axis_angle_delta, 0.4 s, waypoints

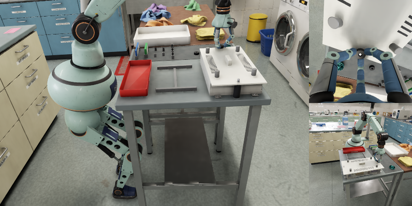R 580 44 79, 0 -1 -100, -99 17 0, 21, tips 0 -19 146, 16 9 146, -15 9 147. Base. Camera 276 -1119 513, -3 84 -54, 100 -1 -7

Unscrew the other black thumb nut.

position: 0.0 -0.1 0.0; rotation: 0.00 0.00 -1.00 20.2; gripper: 3.6; thumb: 0.0 -0.7 0.0; index: 0.6 0.3 0.0; middle: -0.8 0.4 -0.1
base: 0.0 0.0 0.0
